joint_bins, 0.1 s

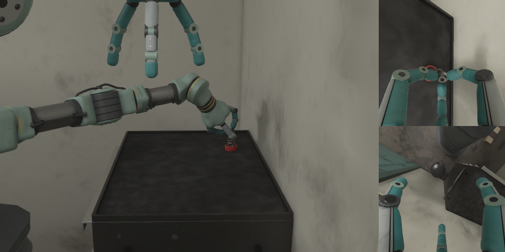R joints 145 -13 -126 35 -83 147 73, 451 48 385, 0 0 -100, 0 100 0, 142, tips 0 -82 147, 71 41 147, -71 41 147. L joints 87 53 -72 31 -136 63 5, 656 739 61, 54 46 -71, 54 46 70, 19, tips 0 19 132, 15 -8 132, -15 -9 132. Torso joints 350. Camera 492 -645 474, 2 96 -27, 100 -2 0

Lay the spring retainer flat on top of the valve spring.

128 128 128 128 128 128 128 255 128 128 128 128 128 128 128 128 128 127 128 128 128 128 128 128 8 128 128 128 128 128 128 128 128 128 128
